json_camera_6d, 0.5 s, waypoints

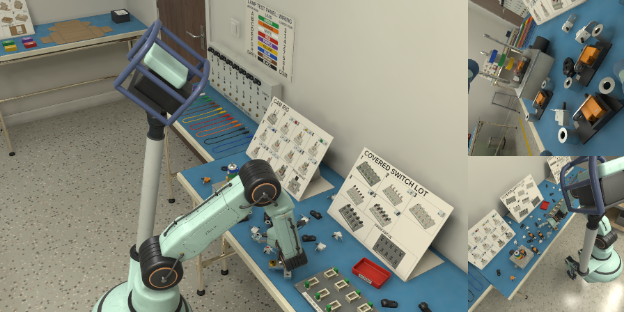R 135 245 1803, -21 -31 93, 5 95 32, 142, tips 0 -82 147, 71 41 147, -71 41 147. Base. Camera 1284, -1 -83 -55
{"arm": {"position": [0.135, 0.245, 1.803], "rotation": [0.976, -0.113, 0.184, 0.049, 0.945, 0.323], "gripper": 0.142, "thumb": [0.000, -0.082, 0.147], "index": [0.071, 0.041, 0.147], "middle": [-0.071, 0.041, 0.147]}, "base": [0.000, 0.000, 0.000]}

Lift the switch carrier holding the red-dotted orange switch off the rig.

{"arm": {"position": [0.081, 0.154, 1.859], "rotation": [0.928, -0.198, 0.316, 0.089, 0.941, 0.327], "gripper": 0.142, "thumb": [0.000, -0.082, 0.146], "index": [0.071, 0.041, 0.147], "middle": [-0.071, 0.041, 0.147]}, "base": [0.000, 0.000, 0.000]}
